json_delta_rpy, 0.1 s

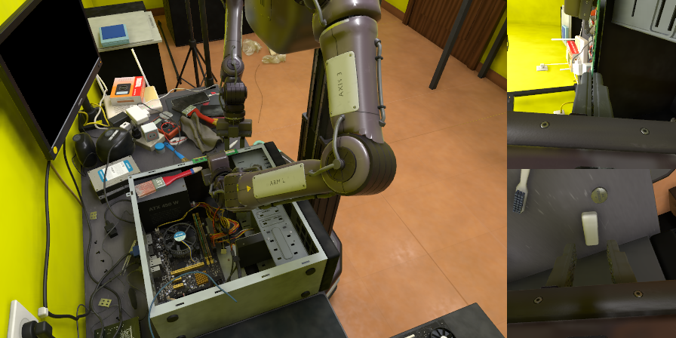R 184 -68 68, 14 35 -93, -92 39 0, 35. L 283 45 185, -1 -94 -34, 0 34 -94, 0. Base. Camera 425 773 901, -24 -65 -72, -94 35 0

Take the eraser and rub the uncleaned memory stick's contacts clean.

{"right": {"position": {"x": 2.6, "y": 4.4, "z": -11.8}}}
